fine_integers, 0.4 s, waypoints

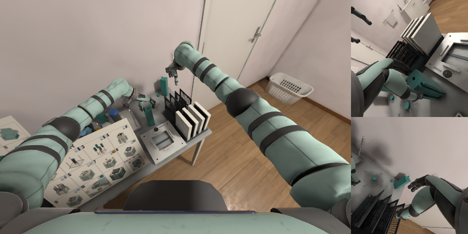R 647 12 304, 0 -1 -100, 92 40 0, 64, tips 13 1 104, 18 77 106, 4 78 105. L 566 169 156, 0 0 -100, -37 93 0, 56, tips 13 -5 105, 18 -74 105, 4 -74 105. Base. Head 0 52. Camera 78 1 707, 61 0 -79, 0 -100 0
64677,1180,30435,17241,26241,-84,6389,1264,96,10437,1758,7730,10575,350,7760,10535,56645,16913,15629,5900,-30817,12,5639,1268,-491,10458,1790,-7367,10550,393,-7412,10488,0,0,0,-8,8994

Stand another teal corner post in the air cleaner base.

64690,1167,30432,17240,26242,-84,6409,1271,63,10484,1756,7750,10573,351,7779,10549,56646,16934,13632,5912,-30828,1,5640,1286,-496,10460,1787,-7383,10549,395,-7395,10486,6,-10,0,-12,8975
